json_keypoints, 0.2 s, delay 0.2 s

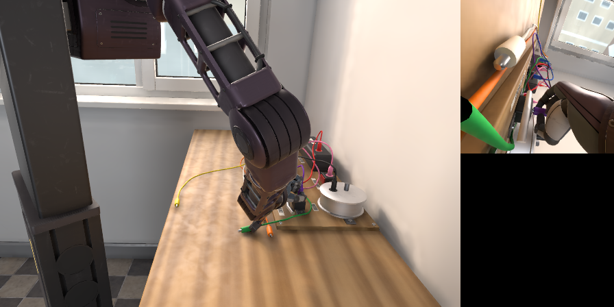R 410 -241 47, 83 -38 -40, 51 81 28, 0, tips 7 34 87, 15 50 92, 5 38 53, -8 35 47, -18 35 43. Base. Camera -185 -641 420, 60 71 -36, 77 -64 3
{"arm": {"points": [310.3, -195.3, 95.4, 405.0, -249.3, 44.4, 415.2, -233.1, 50.1], "thumb": [6.9, 33.8, 87.4], "index": [15.2, 49.9, 91.7], "middle": [5.4, 38.2, 52.6], "ring": [-8.2, 35.4, 47.4], "little": [-18.3, 34.6, 43.0]}, "base": [0.0, 0.0, 0.000]}

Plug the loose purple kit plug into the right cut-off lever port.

{"arm": {"points": [307.4, -198.4, 84.5, 401.8, -251.6, 32.0, 411.9, -235.3, 37.5], "thumb": [17.9, 55.8, 70.4], "index": [22.3, 21.5, 67.5], "middle": [5.4, 38.4, 52.3], "ring": [-8.3, 35.8, 47.3], "little": [-18.0, 34.7, 43.0]}, "base": [-0.1, 0.0, 0.000]}
